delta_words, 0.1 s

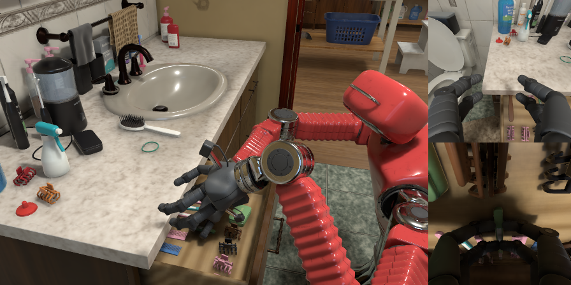R -52 765 778, -42 90 13, -32 0 -95, 9, tips 19 -13 130, 18 11 130, -18 6 130, -18 -6 129. L -74 455 536, -81 53 23, 27 0 96, 62, tips 18 39 147, 18 -39 147, -18 -39 147, -18 39 147. Camera 1392, 0 52 86, 100 1 0

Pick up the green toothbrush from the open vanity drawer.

R down 1 tipaway 0 close 9t500504498i500494498m500497498r500503498 L right 0 open 1t500500500i500500500m500500500r500500500
